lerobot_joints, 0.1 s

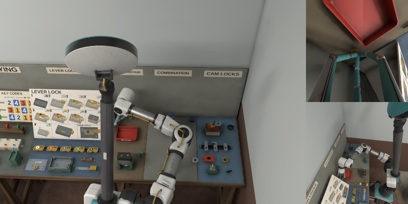R joints 121 14 -83 94 97 -78 -39, 686 165 22, 10 33 -94, -51 83 24, 0, tips 0 -2 199, 4 5 200, -5 4 200. Torso joints 108. Base. Camera -536 -409 1668, 64 18 -74, 23 -97 -3
{"j1.pos": 120.7, "j2.pos": 13.6, "j3.pos": -83.0, "j4.pos": 93.6, "j5.pos": 97.0, "j6.pos": -78.4, "j7.pos": -38.5, "grip.pos": 0, "thumb_x.pos": 0.0, "thumb_y.pos": -2.5, "thumb_z.pos": 199.2, "index_x.pos": 3.9, "index_y.pos": 5.0, "index_z.pos": 199.7, "middle_x.pos": -5.5, "middle_y.pos": 3.7, "middle_z.pos": 199.6, "t1.pos": 108.0, "forward.pos": 0.0, "left.pos": 0.0, "turn_left.pos": 0.0}

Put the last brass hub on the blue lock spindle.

{"j1.pos": 121.1, "j2.pos": 13.6, "j3.pos": -82.7, "j4.pos": 93.5, "j5.pos": 97.7, "j6.pos": -79.0, "j7.pos": -38.5, "grip.pos": 3, "thumb_x.pos": 0.0, "thumb_y.pos": 8.9, "thumb_z.pos": 194.6, "index_x.pos": -9.1, "index_y.pos": -5.5, "index_z.pos": 193.2, "middle_x.pos": 8.5, "middle_y.pos": -4.4, "middle_z.pos": 193.7, "t1.pos": 107.9, "forward.pos": 0.0, "left.pos": 0.0, "turn_left.pos": 0.0}
